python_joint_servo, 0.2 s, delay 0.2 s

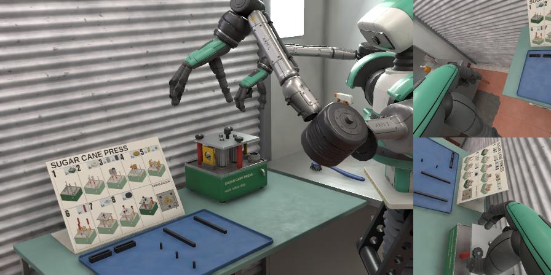R joints 58 106 -51 105 113 -61 -22, 389 -471 359, 0 -1 -100, 93 38 -1, 60, tips 15 9 124, 23 84 125, 6 84 125, -10 40 66, -21 39 59. L joints 88 41 -44 95 62 -109 38, 504 207 526, 0 0 -100, -100 0 0, 96, tips 15 12 123, 21 -106 124, 4 -106 125, -13 -107 122, -28 -104 102. Torso joints 447. Base. Camera 403 1315 739, 8 -96 -26, -100 -8 -4
right.servo_j([1.011, 1.849, -0.891, 1.835, 1.975, -1.061, -0.393])
right.gripper.move(0.060)
right.move_thumb(0.015, 0.009, 0.124)
right.move_index(0.023, 0.084, 0.125)
right.move_middle(0.006, 0.084, 0.125)
right.move_ring(-0.010, 0.040, 0.066)
right.move_little(-0.021, 0.039, 0.059)
left.servo_j([1.542, 0.707, -0.760, 1.662, 1.079, -1.906, 0.664])
left.gripper.move(0.096)
left.move_thumb(0.015, 0.012, 0.123)
left.move_index(0.021, -0.106, 0.124)
left.move_middle(0.004, -0.106, 0.125)
left.move_ring(-0.013, -0.107, 0.122)
left.move_little(-0.028, -0.104, 0.102)
torso.move(0.447)
base.move(0.000, 0.000, 0.000)

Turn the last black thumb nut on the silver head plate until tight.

finish()
